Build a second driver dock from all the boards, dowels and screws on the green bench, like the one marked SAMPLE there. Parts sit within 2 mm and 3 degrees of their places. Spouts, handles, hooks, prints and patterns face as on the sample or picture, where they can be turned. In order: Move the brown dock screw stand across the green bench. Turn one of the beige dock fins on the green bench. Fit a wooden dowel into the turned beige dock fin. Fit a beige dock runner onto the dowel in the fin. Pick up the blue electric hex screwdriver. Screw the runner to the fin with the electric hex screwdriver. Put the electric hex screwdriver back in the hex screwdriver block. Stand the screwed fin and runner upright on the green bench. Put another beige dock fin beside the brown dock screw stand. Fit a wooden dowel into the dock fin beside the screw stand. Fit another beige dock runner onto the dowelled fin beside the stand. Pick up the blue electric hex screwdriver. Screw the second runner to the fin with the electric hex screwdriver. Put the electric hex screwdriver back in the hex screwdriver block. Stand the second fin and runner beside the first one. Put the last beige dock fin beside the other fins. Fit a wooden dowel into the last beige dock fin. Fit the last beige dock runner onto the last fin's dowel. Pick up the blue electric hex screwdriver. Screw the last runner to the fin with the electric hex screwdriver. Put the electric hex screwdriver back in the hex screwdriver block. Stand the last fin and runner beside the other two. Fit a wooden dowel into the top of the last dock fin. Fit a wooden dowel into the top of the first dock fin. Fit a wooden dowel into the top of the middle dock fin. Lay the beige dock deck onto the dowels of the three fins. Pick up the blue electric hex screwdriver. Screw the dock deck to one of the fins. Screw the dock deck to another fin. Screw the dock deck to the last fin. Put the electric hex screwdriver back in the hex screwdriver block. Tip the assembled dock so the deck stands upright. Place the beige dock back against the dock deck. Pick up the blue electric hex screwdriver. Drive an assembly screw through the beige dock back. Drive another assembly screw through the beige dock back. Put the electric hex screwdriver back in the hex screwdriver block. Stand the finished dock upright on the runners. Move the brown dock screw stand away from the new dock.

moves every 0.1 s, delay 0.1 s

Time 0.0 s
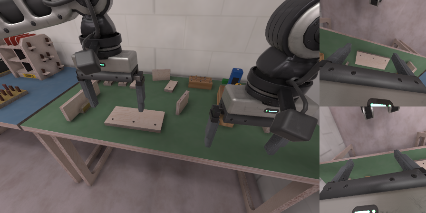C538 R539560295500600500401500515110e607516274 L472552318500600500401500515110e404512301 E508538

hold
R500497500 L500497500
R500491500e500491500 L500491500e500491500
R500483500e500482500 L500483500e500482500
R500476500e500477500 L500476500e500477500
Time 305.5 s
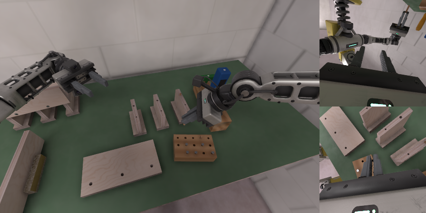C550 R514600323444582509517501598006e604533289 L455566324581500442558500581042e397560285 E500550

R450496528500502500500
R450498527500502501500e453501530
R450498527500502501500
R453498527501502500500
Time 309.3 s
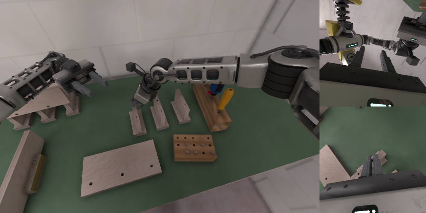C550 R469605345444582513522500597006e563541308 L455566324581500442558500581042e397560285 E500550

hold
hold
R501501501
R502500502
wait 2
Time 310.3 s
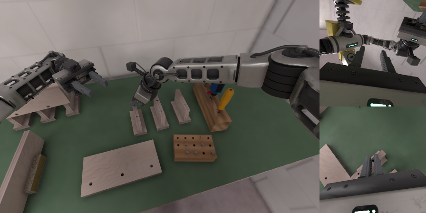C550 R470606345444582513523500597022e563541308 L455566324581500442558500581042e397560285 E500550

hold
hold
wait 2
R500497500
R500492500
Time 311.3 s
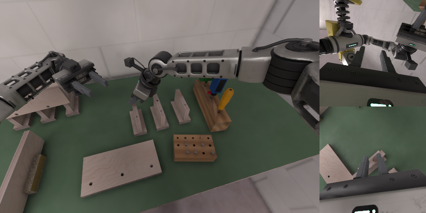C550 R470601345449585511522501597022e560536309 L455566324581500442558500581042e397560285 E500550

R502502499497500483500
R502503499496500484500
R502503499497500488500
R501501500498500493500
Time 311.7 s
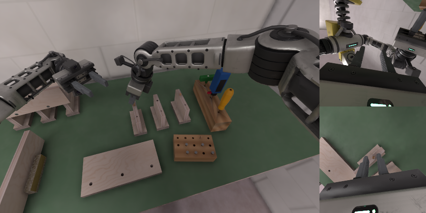C550 R471602345470595506522501597022e549532309 L455566324581500442558500581042e397560285 E500550

R501500500499500496500
hold
hold
hold
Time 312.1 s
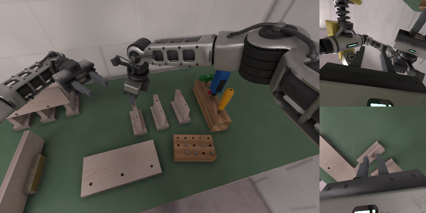C550 R471602345475597505522501597022e547532309 L455566324581500442558500581042e397560285 E500550

hold
R500500500500500500478
hold
hold
hold
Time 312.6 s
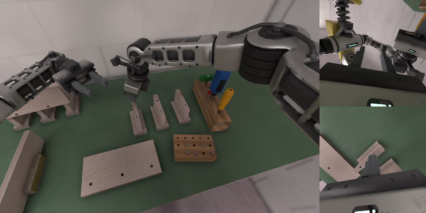C550 R471602345475597505522501597000e547532309 L455566324581500442558500581042e397560285 E500550

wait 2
R500501500
R500504500
R500507500
R500509500
R500510500
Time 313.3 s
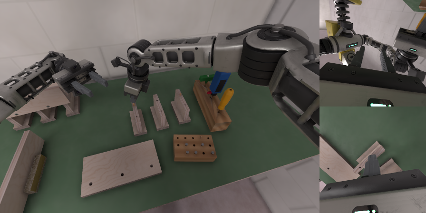C550 R471604345475597505522501597000e547533309 L455566324581500442558500581042e397560285 E500550

R500510500
R500511500
R500515500500500500500
R500518500
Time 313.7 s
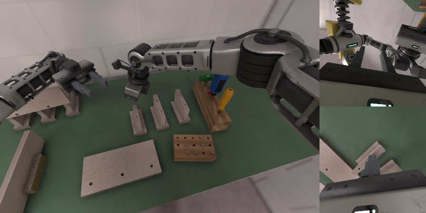C550 R471605346474596506522500597000e546534309 L455566324581500442558500581042e397560286 E500550

R500522500
R500524500
R500524500
R500524500
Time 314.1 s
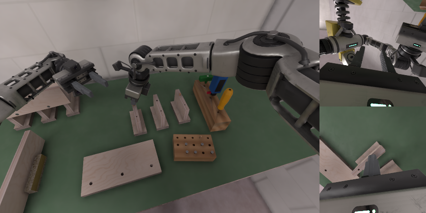C550 R471606346473596507523500597000e546535310 L455566324581500442558500581042e397560286 E500550

hold
R500523500
hold
R500522500
R500518500
R500513500
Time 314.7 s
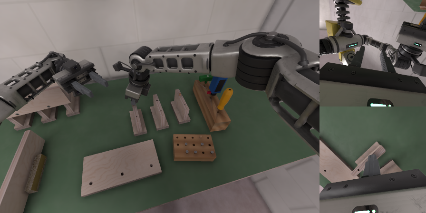C550 R471607346473596506523500597000e546535310 L455566324581500442558500581042e397560286 E500550

R500508500
R500504500
R500503500
hold
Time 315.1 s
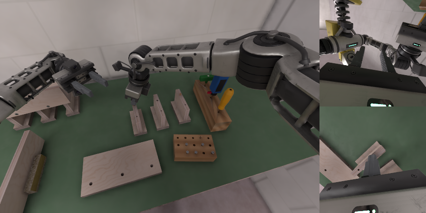C550 R471606345474596506522500597000e547535309 L455566324581500442558500581042e397560285 E500550

hold
R500500500
hold
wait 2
R500500500500500500522
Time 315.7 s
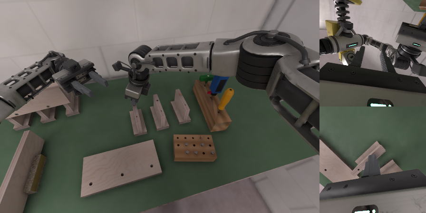C550 R471606345474597506522500597000e547534309 L455566324581500442558500581042e397560285 E500550

hold
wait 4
R500500500
R500498500
R503494498
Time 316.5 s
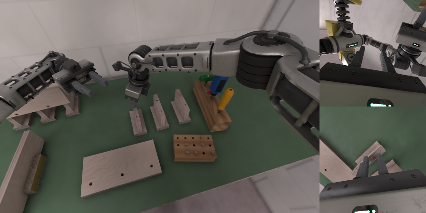C550 R471606345474597506522500597022e547534309 L455566324581500442558500581042e397560285 E500550

R511490495501502501500
R521489491501503503500
R534492486502505505500
R543497481502507506500
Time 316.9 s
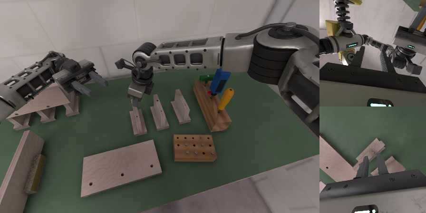C550 R478602342472596508525500597022e560530309 L455566324581500442558500581042e397560285 E500550

R548500478503507506500
R549502476503507506500
R550503475502507507500
R550505475502508507500
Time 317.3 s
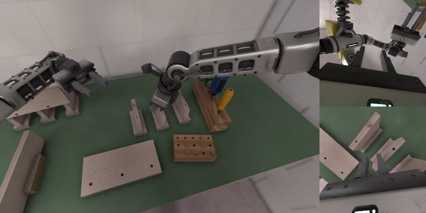C550 R498602333464592516536498593022e586528302 L455566324581500442558500581042e397560285 E500550

R550506476502508507500
R549507476502507507500e553505460
R550510477502507506500e549505455
R547512479503507506500
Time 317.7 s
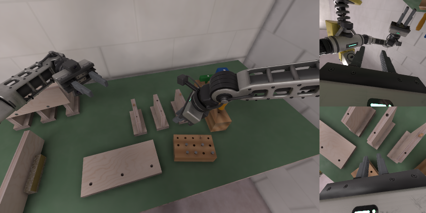C550 R519605323457587524546499589022e609530285 L455566324581500442558500581042e397560285 E500550

R542516481503507506500
R533518485502506505500
R522515490501504503500
R512510495501502502500
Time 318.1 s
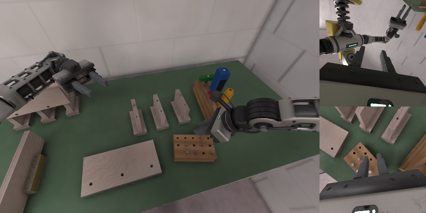C550 R535611316453582531555500584022e620535269 L455566324581500442558500581042e397560285 E500550

R505505498500501501500
hold
hold
hold
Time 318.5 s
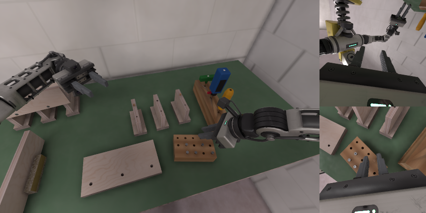C550 R537613314452582532556501583022e621535267 L455566324581500442558500581042e397560285 E500550

hold
R500503501
R500507501
R499511500
R499513500
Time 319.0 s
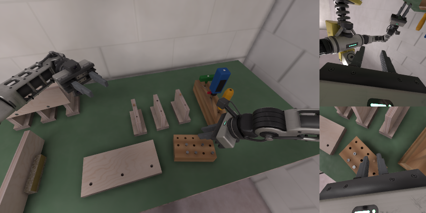C550 R537615315452582532556500583022e620536268 L455566324581500442558500581042e397560285 E500550

R500511500
R500507500
R500503500
hold
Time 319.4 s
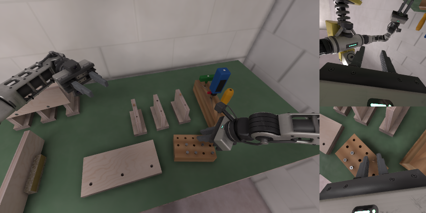C550 R537619315452582532556500583022e619538269 L455566324581500442558500581042e397560285 E500550

hold
R501500500500501500478
hold
R500500500
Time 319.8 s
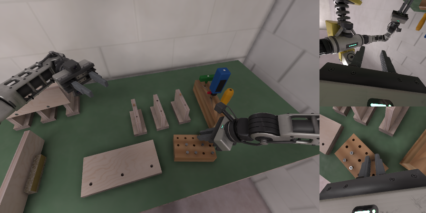C550 R537619315452582532557500582006e620538269 L455566324581500442558500581042e397560285 E500550

hold
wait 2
R500498500
R500494500
R499487501e501492500
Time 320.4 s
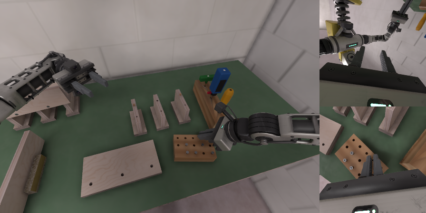C550 R537618315452582532557500583006e620538268 L455566324581500442558500581042e397560285 E500550

R497478502e501489500
R490475508500501500500e497488508
R480477517500502500500e489494520
R470482527500504500500e480498533
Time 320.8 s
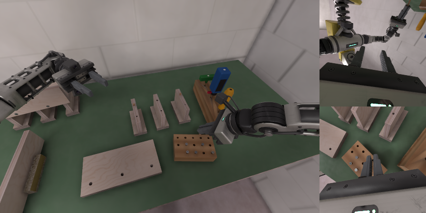C550 R531607320453582533558500581006e618533272 L455565324581500442558500581042e397560285 E500550

R463486534500505500500e471500541
R459486537500505500500e464501543
R458487537500506500500e462499540
R459487537501506500500
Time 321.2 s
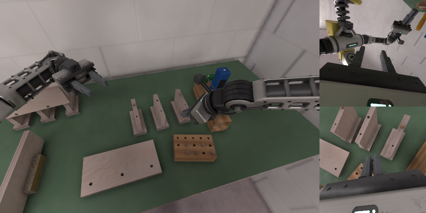C550 R516603333456582536564501577006e604533289 L455566324581500442558500581042e397560285 E500550

R460487536501505500500
R467490529500504500500
R478493520500503500500
R488496511501502500500
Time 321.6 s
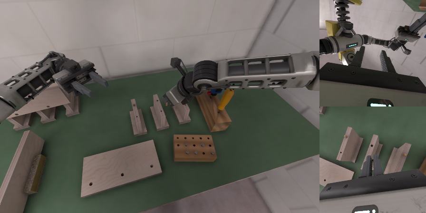C550 R503599346458582539568500573006e590533300 L455566324581500442558500581042e397560285 E500550

hold
R500499501
R501500500
hold
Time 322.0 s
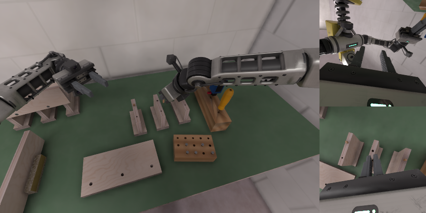C550 R501598347459582540569500572006e589533300 L455566324581500442558500581042e397560285 E500550

R498501502
R496502504
R491503508
R486504513
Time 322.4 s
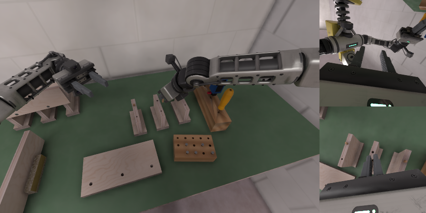C550 R499599349459582540569500572006e587534302 L455566324581500442558500581042e397560285 E500550

R486506513e482503508
R490508509500500501500e488503505
R495508506
R498507502
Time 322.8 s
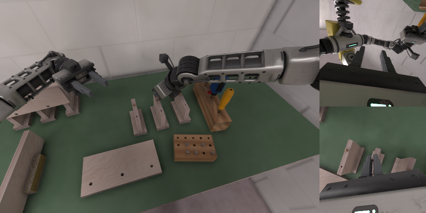C550 R495601353458582540569500572006e581535304 L455566324581500442558500581042e397560285 E500550

R499505501
R500504500
hold
hold
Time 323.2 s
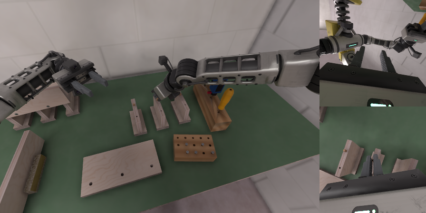C550 R495603353458581540569500572006e581536304 L455566324581500442558500581042e397560285 E500550

hold
R500506500
R500509500
R501512500
R501516500
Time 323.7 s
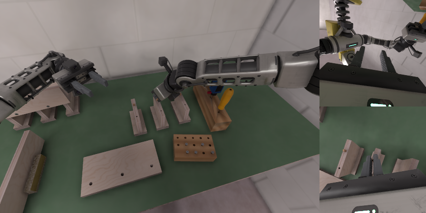C550 R494604354458581540569500572006e581537304 L455566324581500442558500581042e397560286 E500550

R501517500
R501518500
hold
hold
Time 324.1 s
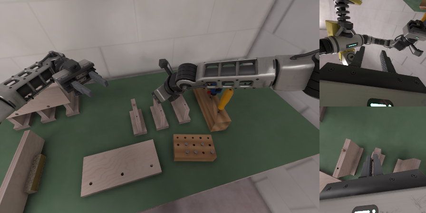C550 R494605354457580541569500573006e581538304 L455566324581500442558500581042e397560286 E500550

R501512500
R501509500
R501506500
R501503500
hold
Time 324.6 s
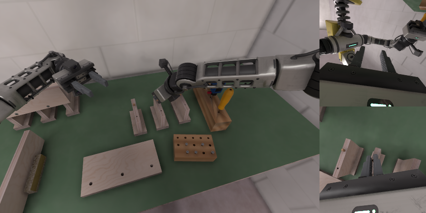C550 R495605354457581540569500573006e581538304 L455566324581500442558500581042e397560285 E500550

hold
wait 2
R501502501
R502501501
R503501502
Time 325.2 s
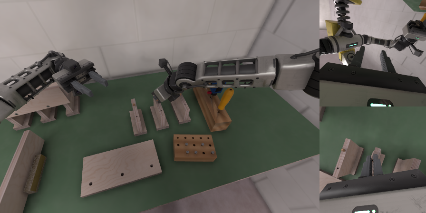C550 R495605354458581540569500573006e581538304 L455565324581500442558500581042e397560285 E500550

R503500502
hold
hold
hold
